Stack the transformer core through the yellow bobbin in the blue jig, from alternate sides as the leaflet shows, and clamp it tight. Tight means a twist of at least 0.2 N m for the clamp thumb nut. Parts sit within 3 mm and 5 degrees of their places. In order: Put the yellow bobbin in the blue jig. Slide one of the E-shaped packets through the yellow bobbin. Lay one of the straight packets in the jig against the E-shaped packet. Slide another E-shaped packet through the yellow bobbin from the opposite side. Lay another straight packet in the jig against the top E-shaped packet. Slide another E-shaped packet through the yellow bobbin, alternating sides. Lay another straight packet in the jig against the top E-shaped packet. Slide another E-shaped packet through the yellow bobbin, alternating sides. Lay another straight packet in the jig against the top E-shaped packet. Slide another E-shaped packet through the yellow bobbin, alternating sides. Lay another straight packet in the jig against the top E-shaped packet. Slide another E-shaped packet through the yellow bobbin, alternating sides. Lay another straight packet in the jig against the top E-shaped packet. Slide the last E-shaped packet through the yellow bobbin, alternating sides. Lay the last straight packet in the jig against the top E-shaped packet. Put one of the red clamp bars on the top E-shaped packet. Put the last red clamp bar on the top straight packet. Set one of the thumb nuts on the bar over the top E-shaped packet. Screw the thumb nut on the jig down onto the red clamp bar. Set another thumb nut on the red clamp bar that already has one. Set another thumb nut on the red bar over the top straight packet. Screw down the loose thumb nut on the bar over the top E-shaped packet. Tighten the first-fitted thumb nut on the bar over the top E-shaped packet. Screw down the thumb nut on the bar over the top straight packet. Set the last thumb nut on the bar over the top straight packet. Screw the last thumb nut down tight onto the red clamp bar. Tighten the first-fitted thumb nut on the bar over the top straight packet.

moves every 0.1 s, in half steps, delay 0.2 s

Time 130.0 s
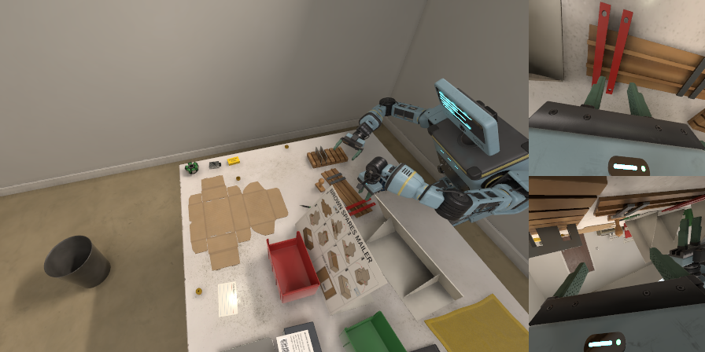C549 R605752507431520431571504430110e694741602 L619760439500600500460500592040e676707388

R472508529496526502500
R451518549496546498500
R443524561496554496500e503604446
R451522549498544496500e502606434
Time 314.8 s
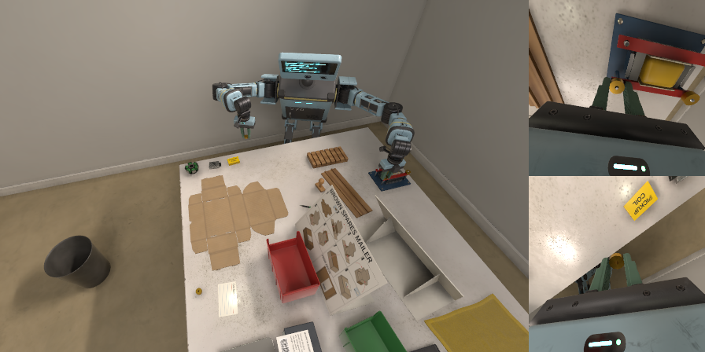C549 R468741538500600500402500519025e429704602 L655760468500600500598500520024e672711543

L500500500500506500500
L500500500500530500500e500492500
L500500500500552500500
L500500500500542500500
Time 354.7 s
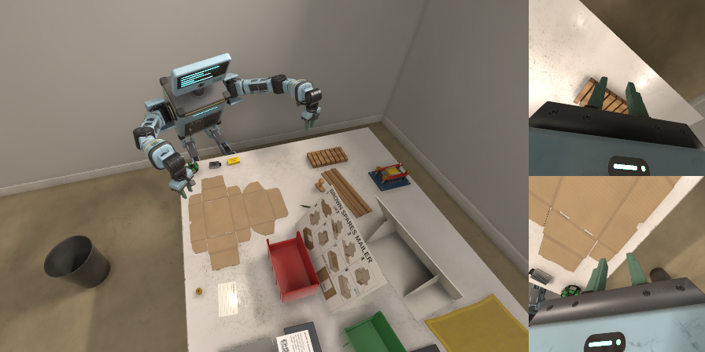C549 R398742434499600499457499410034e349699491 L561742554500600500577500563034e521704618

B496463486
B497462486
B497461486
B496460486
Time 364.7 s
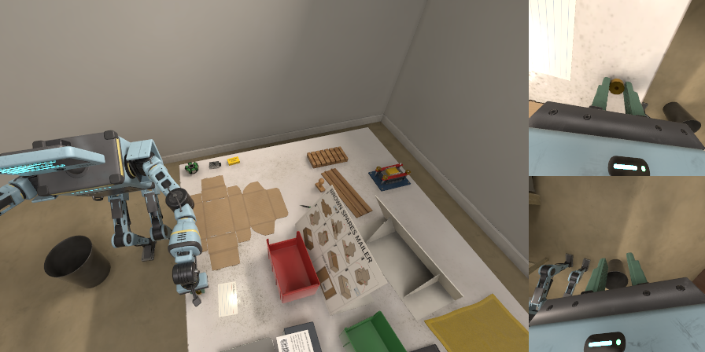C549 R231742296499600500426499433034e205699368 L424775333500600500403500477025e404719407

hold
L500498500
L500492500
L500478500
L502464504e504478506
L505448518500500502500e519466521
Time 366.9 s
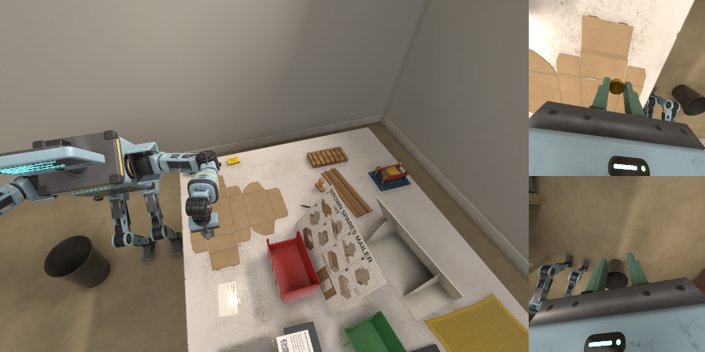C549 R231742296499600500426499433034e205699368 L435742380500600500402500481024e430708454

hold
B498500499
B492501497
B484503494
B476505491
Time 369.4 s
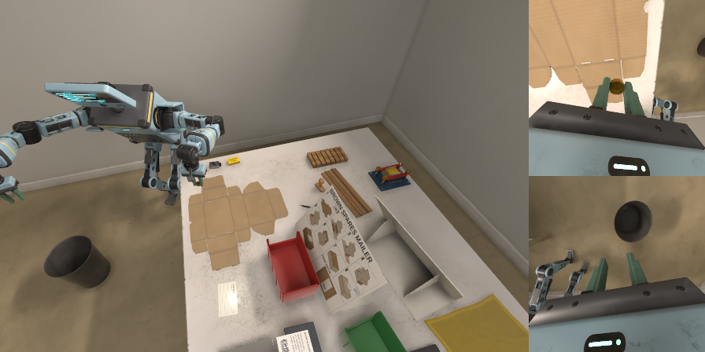C549 R192742436499600500409499459034e190699512 L412742453500600500401500512024e430708524

B482503492
B490502496
hold
B500502501
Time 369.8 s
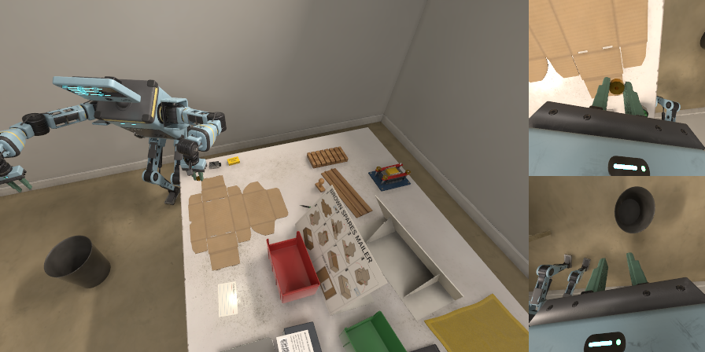C549 R191742452499600500407499462034e191699528 L411742460500600500401500516024e431708531

B500505501
B498508501
B497511501
B497514501
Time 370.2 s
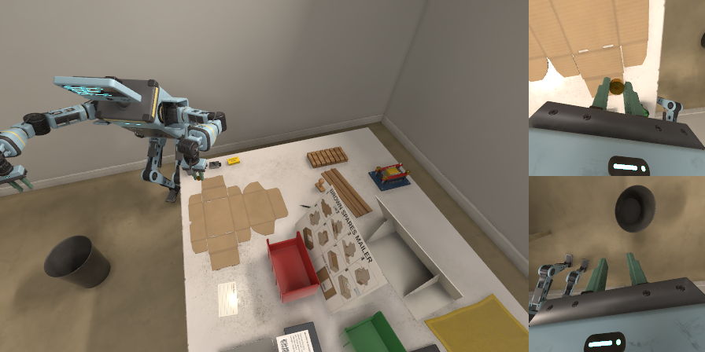C549 R191742452499600500407499462034e192699528 L412742460500600500401500516024e433708531

B496516501
B496518502
B496521502
B495524502
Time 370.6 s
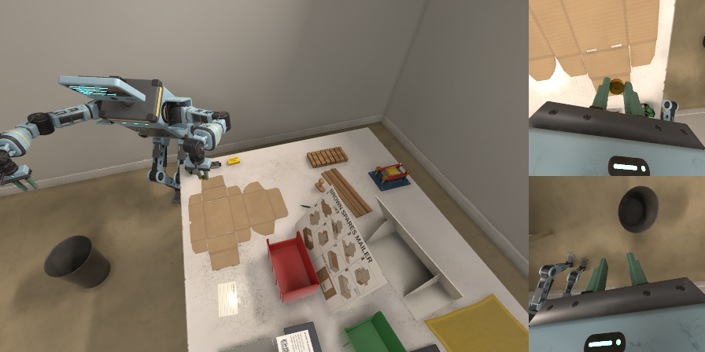C549 R198742452499600500408499462034e198699528 L418742461500600500401500515024e439708532

B494526503
B494527503
B494529503
B494531503
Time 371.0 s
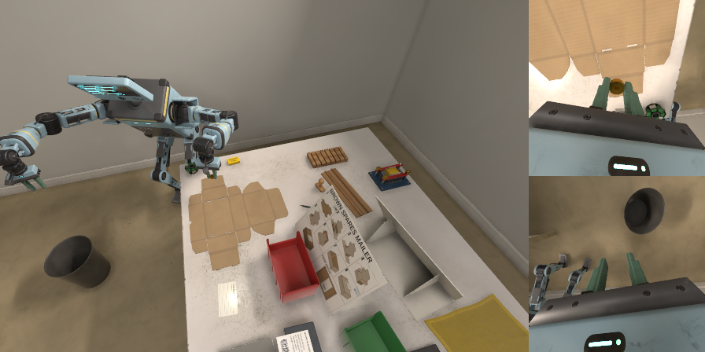C549 R210742452499600500408499461034e209699528 L430742463500600500401500515024e450708534

B493533504
B493535504
B492536504
B492537504
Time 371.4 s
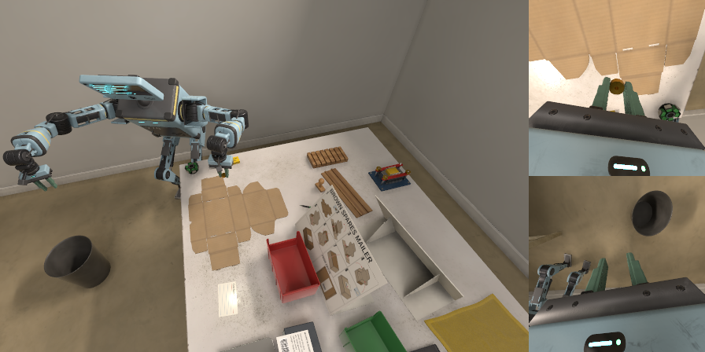C549 R225742451499600500408499460034e224699528 L445742464500600500401500514024e464708536

B492537504
B492538504
B492539504
B492539504
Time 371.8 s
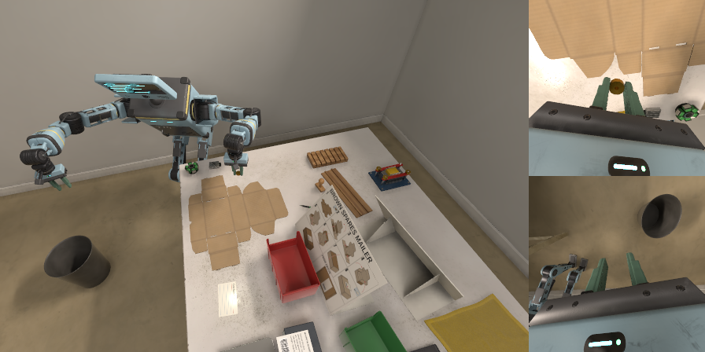C549 R241742451499600500409499459034e242699527 L461742467500600500401500513024e482708538

B492539504
B492539504
B492539504
B492539504
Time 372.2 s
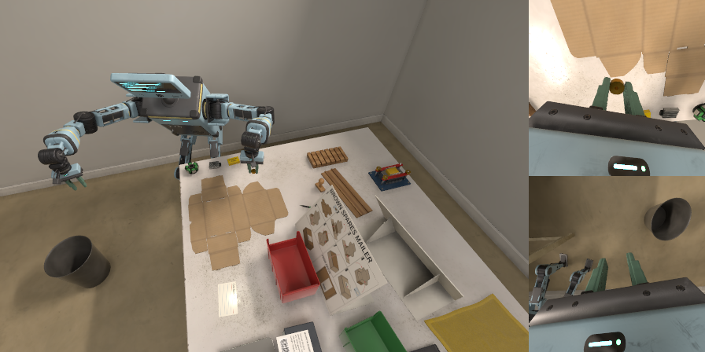C549 R263742451499600500409499458034e260699527 L483742470500600500401500511024e500708542

B492537504
B492537504
B492536504
B493534503
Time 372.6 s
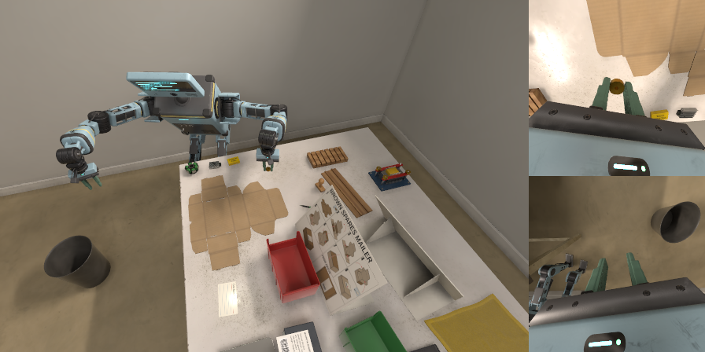C549 R282742452499600500410499457034e279699528 L502742473500600500401500510024e518708545

B493532503
B494531503
B494530503
B494528503
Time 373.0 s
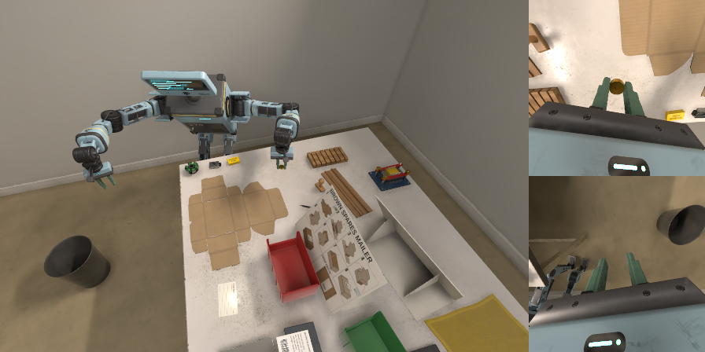C549 R300742452499600500410499456034e295699528 L519742476500600500400500509024e534708548

B494526503
B495523503
B496521502
B497518502
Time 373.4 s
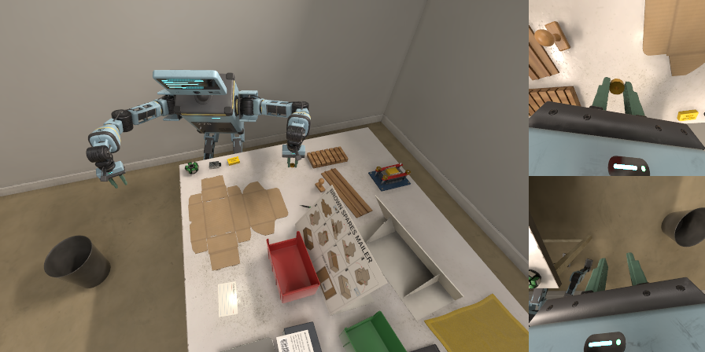C549 R314742453499600500411499455034e308699529 L533742479500600500400500508024e548708551

B497516502
B497513501
B497511501
B498508501
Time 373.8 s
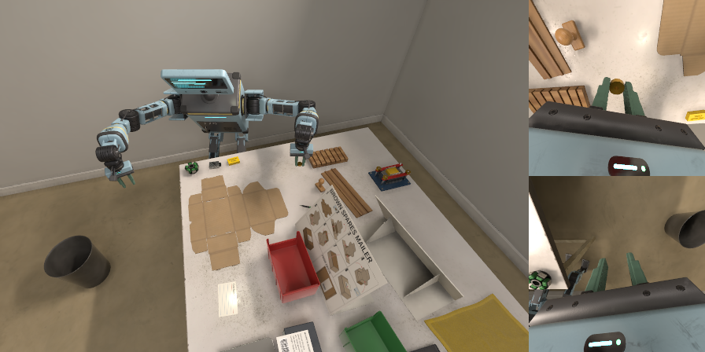C549 R322742453499600500411499455034e317699529 L541742480500600500400500507024e556708552

B499505501
hold
hold
hold
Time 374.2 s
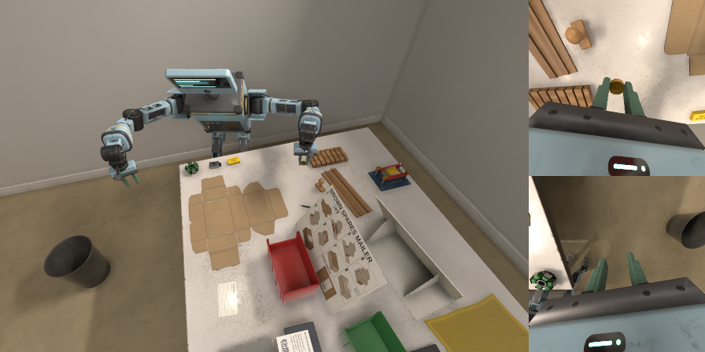C549 R327742454499600500411499454034e321699529 L546742481500600500400499507024e560708553

hold
hold
hold
B500502500
B499506500
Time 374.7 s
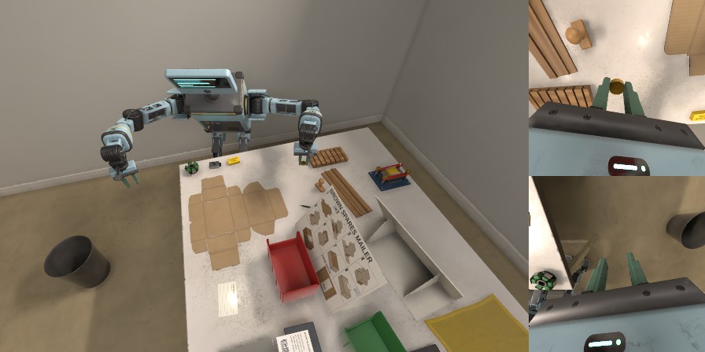C549 R327742453499600500411499454034e321699529 L546742481500600500400500507024e560708553

B498509501
B497512501
B497516501
B496519501
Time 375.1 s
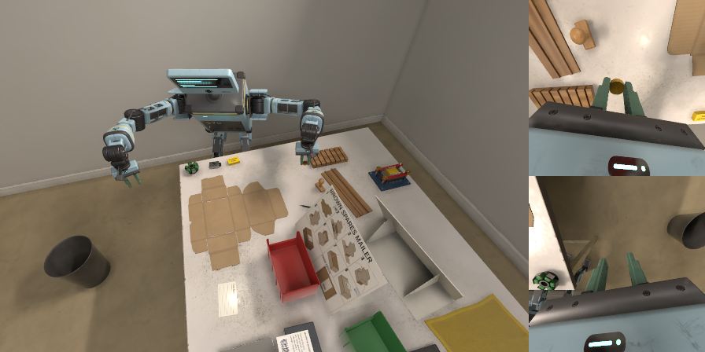C549 R329742454499600500411499454034e324699529 L548742481500600500400500507024e563708554

B496521501
B495524501
B495526501
B494529502
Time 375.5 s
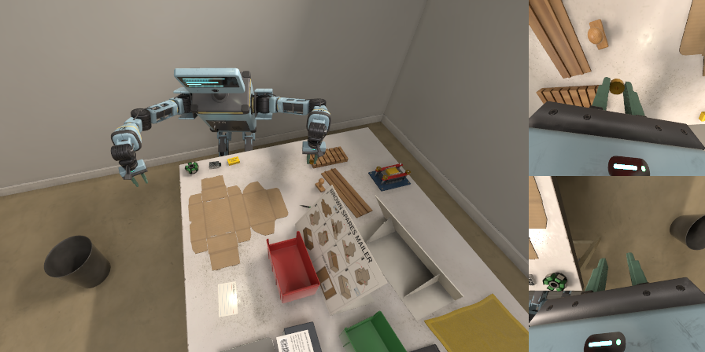C549 R338742454499600500411499454034e332699530 L557742483500600500400500507024e571708555

B494531502
B493533502
B493534502
B493536502
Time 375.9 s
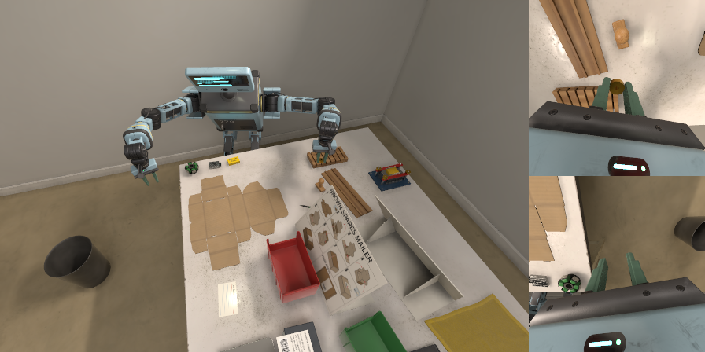C549 R352742455499600500412499453034e345699531 L570742485500600500400500506024e584708558

B492537502
B492537502
B492538503
B492539503
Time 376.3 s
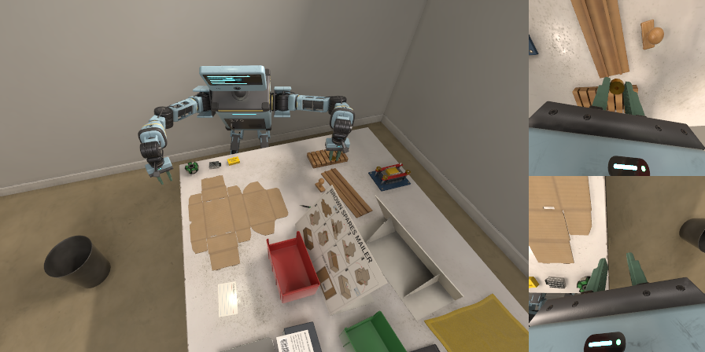C549 R371742457499600500412499453034e361699533 L589742489500600500400500505024e600708561

B492539502
B492538502
B492538502
B493537502
